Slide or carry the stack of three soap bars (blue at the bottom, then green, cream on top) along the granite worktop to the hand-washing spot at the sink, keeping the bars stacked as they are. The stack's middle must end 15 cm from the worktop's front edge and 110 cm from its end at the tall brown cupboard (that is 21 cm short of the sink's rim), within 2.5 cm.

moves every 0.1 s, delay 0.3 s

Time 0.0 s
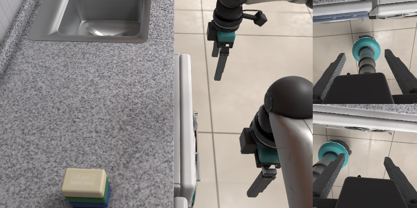C553 R540653399500600499503501600080e602606421 L544639315500600500504500600080e554597250

hold
R498501498500500502500 L500500498
R494502494500500504500 L500499494e503496493
R488505486500500507500 L500498486e506492485
R480508477501500511500 L499498478e508493478
R474510469501500513500 L499498474
R469512464501500513500 L499498475e509498477
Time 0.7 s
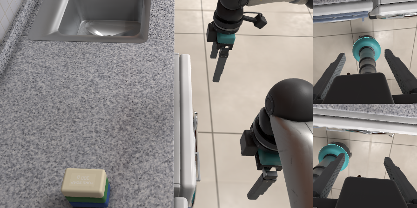C553 R536654394492600499503501600080e602606421 L544639311500600500504500600080e555595247

R467513461500500513500 L499498480e509495482
R467513460500500513500 L499498487e507494488
R466513460500500513500 L500499493e504496494
R466513460500500513500
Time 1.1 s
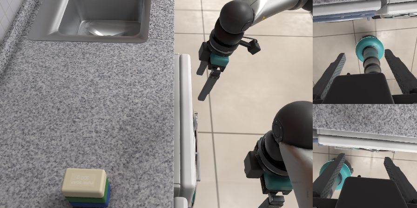C553 R523659378473596501503500600080e595605418 L544638301500600501504499600080e559594237

R466513460501500513500
R466512460501500514500
R465512460500500514500
R465512460500500513500
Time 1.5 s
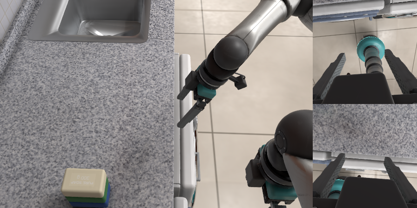C553 R509665360456590501503500600080e582605410 L544638300500600500504500600080e560593235

R466512460501500513500e470506468
R466511460501500514500
R467510461501500514500
R468510463500500514500
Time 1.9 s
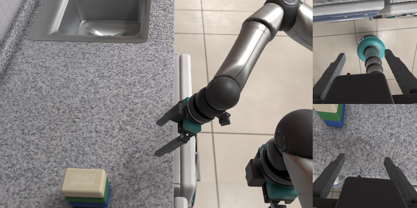C553 R496670345442581502503500600080e569607398 L544638300500600500504500600080e560593236

R471509467500500514500
R476507473501500513500
R482504481501500512500
R488502489500501510500
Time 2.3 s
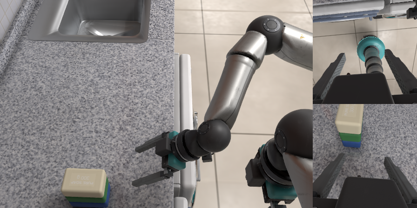C553 R482676327425566502503500600080e559614383 L544638300500600500504500600080e560593236

R493500495500501506500
R497500498
hold
hold
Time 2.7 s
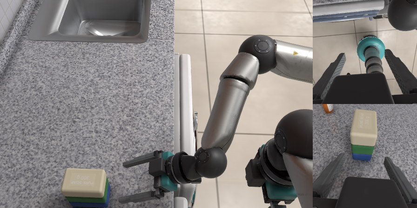C553 R477676322418557503504500600080e556618376 L544638300500600500504500600080e560593236

hold
R497502500
R492506500
R485512500
R478517500
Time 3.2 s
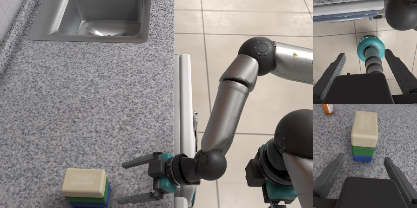C553 R477677322418557503504500600080e556619376 L544638300500600500504500600080e560593236

R470522500
R466526500
R468524499
R473520499
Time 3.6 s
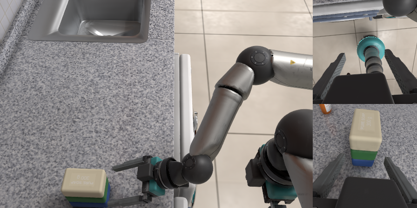C553 R465686322418558503504500600080e555624370 L544638300500600500504500600080e560593236

R479515500
R485511500
R489508499
R492506499500500500460
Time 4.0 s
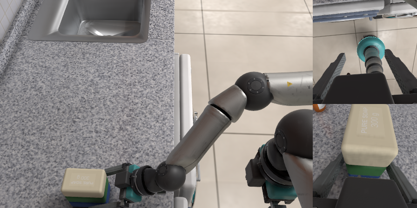C553 R455694322418558503504500600080e554632358 L544638300500600500504500600080e560593236

R495503500500500500460
R498502501500500500460
R500501500500500500460
R500501498500499500460
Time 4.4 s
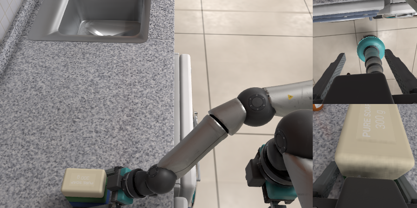C553 R452696322418558503504500600069e554635352 L544638300500600500504500600080e560593236

R500501498500500500490
R500501499500500500490
R500501499500500500490
hold
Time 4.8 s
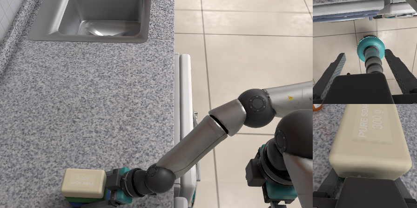C553 R452696322418558503504500600062e554636351 L544638300500600500504500600080e560593236

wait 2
R501500503
R502500508
R504500518
R506500529
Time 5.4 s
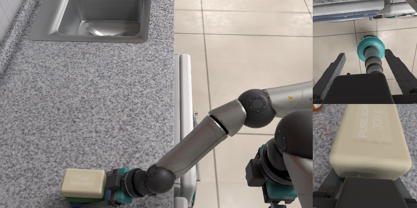C553 R452696322418558503504500600062e554635352 L544638300500600500504500600080e560593236

R507501540
R508501547
R510501553
R511501556
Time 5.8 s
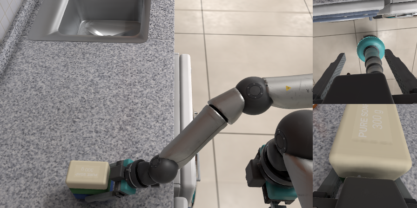C553 R454696331418558502503500600062e555633364 L544638300500600500504500600080e560593235

R511502558
R511502557
R511502557
R511502558
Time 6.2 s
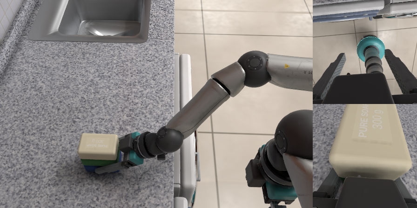C553 R459696353418557502503500600062e560631382 L544638300500600500504500600080e560593235

R512502558
R512502557
R512503557
R512503558e521501522
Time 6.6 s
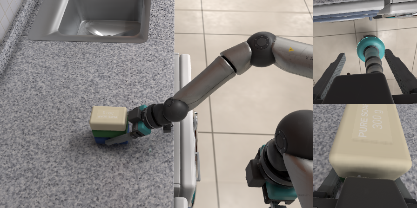C553 R464696378418557502503500600062e567629397 L544638300500600500504500600080e560593235

R513503558500501499500e519501519
R513503558e515499515
R512504556
R511504551
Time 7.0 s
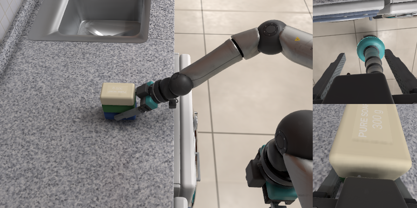C553 R469696401418557502502500600062e575628406 L544638300500600500504500600080e560593235

R510503544
R508503537
R506503526
R504502516
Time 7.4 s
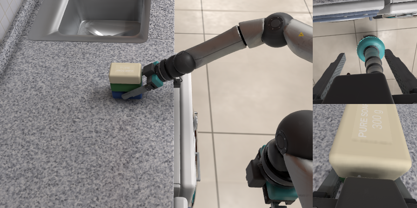C553 R472696418418557502502500600062e577624408 L544638300500600500504500600080e560593235

R503502510
hold
hold
R500500500500500500500
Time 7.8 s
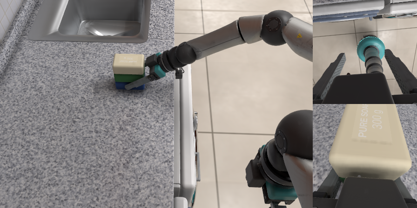C553 R473696424418557502503500600062e576623407 L544638300500600500504500600080e560593235

hold
hold
hold
hold
hold
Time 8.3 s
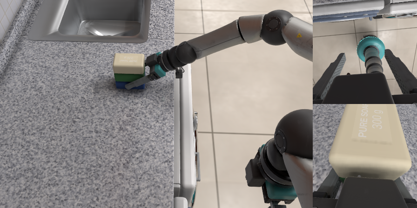C553 R473696424418557502502500600062e576623407 L544638300500600500504500600080e560593235

hold
hold
R500500500500500500518
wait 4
R503500501
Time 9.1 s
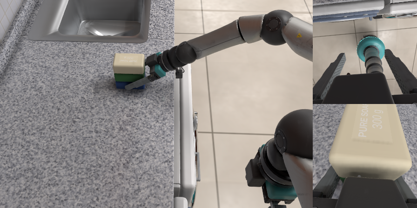C553 R473696424418557502502500600080e577623407 L544638300500600500504500600080e560593235

R509499503500501500500
R519496503500501499500
R528491501
R535486498
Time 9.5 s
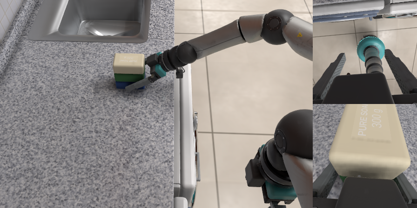C553 R476695425418557503503500600080e579623409 L544638300500600500504500600080e560593235

R541482497
R539483497e549499519
R533486497e541501514
R524491498e529500508
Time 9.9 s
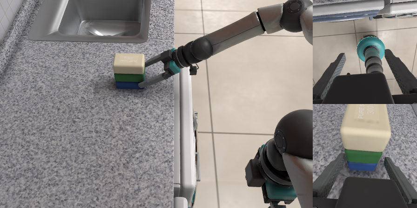C553 R490689425418557503504499600080e597620421 L544638300500600500504500600080e560593235

R514494498
R508498499499500500500
hold
hold
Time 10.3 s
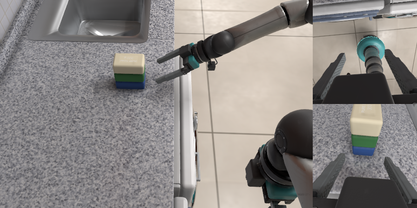C553 R500684424418557503504499600080e610621425 L544638300500600500504500600080e560593235

hold
hold
hold
hold
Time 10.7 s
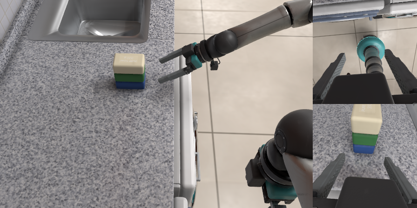C553 R501684424418557503504500600080e611621425 L544638300500600500504500600080e560593235

hold
hold
hold
hold
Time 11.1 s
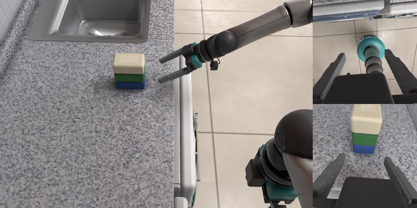C553 R501684424418557503504500600080e611621425 L544638300500600500504500600080e560593235

hold
hold
hold
hold
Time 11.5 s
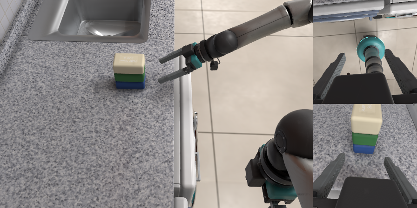C553 R501684424418557503504500600080e611621425 L544638300500600500504500600080e560593235

done
